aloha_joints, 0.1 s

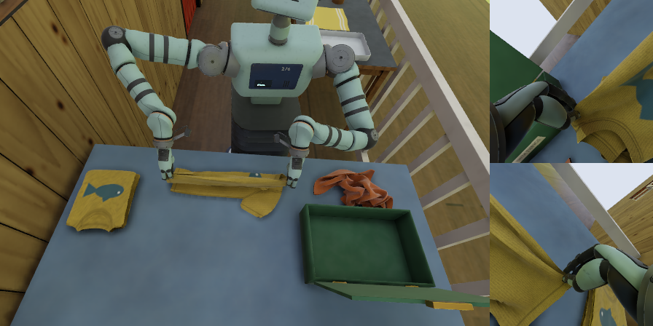R joints 39 109 -51 131 66 -49 81, 418 -386 918, -1 0 -100, 100 -9 -1, 0, tips 13 37 102, 18 49 105, 2 48 104. L joints 61 33 -51 121 77 -129 117, 456 41 918, -1 0 -100, -100 9 1, 0, tips 14 -38 102, 18 -50 104, 4 -49 104. Torso joints 225. Base. Camera 863 -180 1697, -53 7 -85, 5 100 5
[1.056, 0.569, -0.885, 2.114, 1.338, -2.253, 2.051, 0.00, 0.014, -0.038, 0.102, 0.018, -0.050, 0.104, 0.004, -0.049, 0.104, 0.683, 1.898, -0.885, 2.282, 1.152, -0.847, 1.412, 0.00, 0.013, 0.037, 0.102, 0.018, 0.049, 0.105, 0.002, 0.048, 0.104, 0.225, 0.000, 0.000, 0.000]

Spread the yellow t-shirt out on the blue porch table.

[1.018, 0.541, -0.866, 2.054, 1.259, -2.187, 1.954, 0.00, 0.018, -0.067, 0.082, 0.016, -0.027, 0.093, 0.004, -0.038, 0.099, 0.686, 1.816, -0.890, 2.223, 1.148, -0.887, 1.391, 0.00, 0.018, 0.069, 0.081, 0.016, 0.024, 0.092, 0.004, 0.037, 0.099, 0.226, 0.000, 0.000, 0.000]
